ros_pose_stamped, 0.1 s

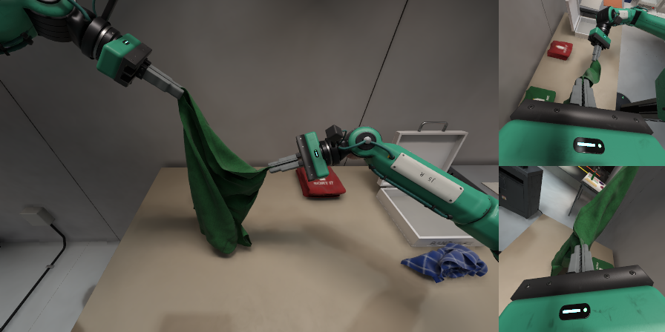R 531 -63 1186, 0 94 -34, 77 22 60, 2. L 557 150 1370, 14 -75 -64, -99 -12 -7, 2. Base. Head 0 38. Camera 142 0 1496, 79 0 -62, 0 -100 0
right_pose: {position: {x: 0.5311, y: -0.0626, z: 1.1856}, orientation: {x: -0.348, y: -0.742, z: -0.519, w: 0.243}}
right_gripper: {position: 0.0024}
left_pose: {position: {x: 0.5571, y: 0.1502, z: 1.3695}, orientation: {x: 0.669, y: -0.611, z: 0.338, w: 0.254}}
left_gripper: {position: 0.0024}
base: {forward: 0.0000, left: 0.0000, turn_left: 0.000}
head: {pan: -0.001, tilt: 0.662}

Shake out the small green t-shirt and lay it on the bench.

right_pose: {position: {x: 0.5370, y: -0.0858, z: 1.2091}, orientation: {x: -0.406, y: -0.733, z: -0.483, w: 0.256}}
right_gripper: {position: 0.0000}
left_pose: {position: {x: 0.5576, y: 0.1514, z: 1.3657}, orientation: {x: 0.667, y: -0.613, z: 0.338, w: 0.255}}
left_gripper: {position: 0.0034}
head: {pan: 0.000, tilt: 0.663}
